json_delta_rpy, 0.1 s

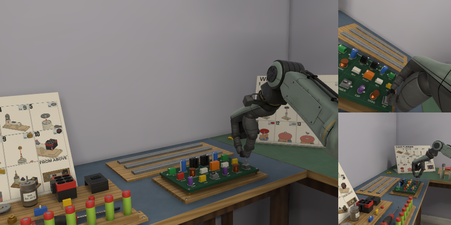R 435 -309 833, 7 -2 -100, 82 -56 7, 4, tips 19 39 148, 21 71 151, 8 55 76, -14 52 67. Base. Camera 130 513 1104, 56 -81 -18, -83 -56 -4

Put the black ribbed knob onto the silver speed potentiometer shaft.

{"arm": {"position": {"x": -1.9, "y": -0.8, "z": -1.8}, "grip": 0.00}}
